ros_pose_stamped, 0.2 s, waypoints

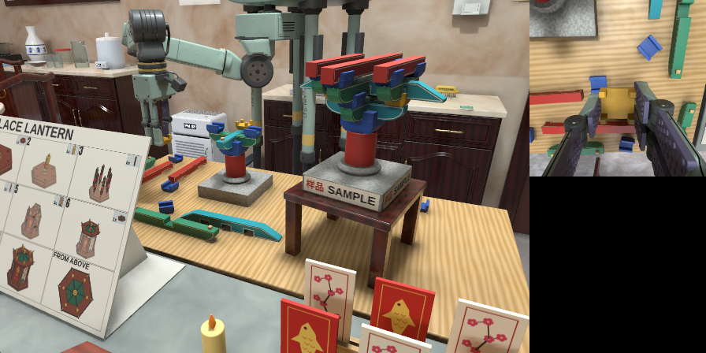R 679 160 172, 1 -1 -100, 94 35 0, 33. Base. Camera 1069 962 421, -62 -68 -39, -73 68 -2
pose: {position: {x: 0.6785, y: 0.1605, z: 0.1719}, orientation: {x: 0.569, y: 0.823, z: 0.000, w: 0.004}}
gripper: {position: 0.0328}
base: {forward: 0.0000, left: 0.0000, turn_left: 0.000}

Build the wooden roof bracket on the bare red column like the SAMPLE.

pose: {position: {x: 0.6444, y: 0.1940, z: 0.1939}, orientation: {x: 0.567, y: 0.824, z: -0.001, w: 0.000}}
gripper: {position: 0.0240}
